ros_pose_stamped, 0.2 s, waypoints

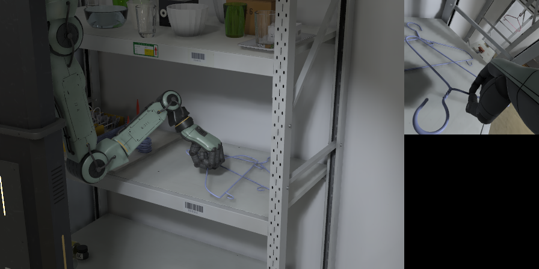R 481 -258 59, 1 -2 -100, 11 -99 2, 0, tips 20 46 129, 25 63 131, 8 53 81, -14 50 72. Base. Camera -1274 -1101 901, 84 41 -35, 44 -90 -1
pose: {position: {x: 0.4814, y: -0.2583, z: 0.0587}, orientation: {x: 0.999, y: 0.053, z: 0.006, w: 0.008}}
gripper: {position: 0.0000}
thumb: {thumb_x: 0.0200, thumb_y: 0.0463, thumb_z: 0.1285}
index: {index_x: 0.0250, index_y: 0.0625, index_z: 0.1311}
middle: {middle_x: 0.0081, middle_y: 0.0526, middle_z: 0.0809}
ring: {ring_x: -0.0137, ring_y: 0.0501, ring_z: 0.0724}
base: {forward: 0.0000, left: 0.0000, turn_left: 0.000}

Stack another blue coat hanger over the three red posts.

pose: {position: {x: 0.4884, y: -0.2481, z: 0.0666}, orientation: {x: 0.998, y: 0.053, z: 0.011, w: 0.030}}
thumb: {thumb_x: 0.0238, thumb_y: 0.0508, thumb_z: 0.1267}
index: {index_x: 0.0258, index_y: 0.0579, index_z: 0.1281}
middle: {middle_x: 0.0081, middle_y: 0.0525, middle_z: 0.0839}
ring: {ring_x: -0.0138, ring_y: 0.0500, ring_z: 0.0737}
